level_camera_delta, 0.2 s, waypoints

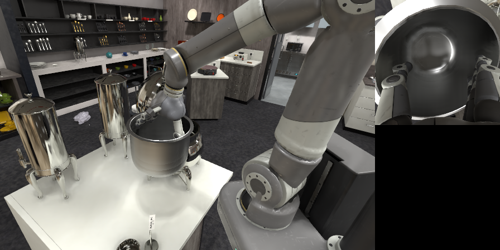R -71 379 628, -21 96 16, -76 -26 59, 152, tips 0 -75 180, 30 98 176, 0 101 175, -30 94 178. Camera 792, 2 47 88, 100 -5 0

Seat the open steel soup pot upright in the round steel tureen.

R538482511500483500500t500436453i500536465m500529471r500542461
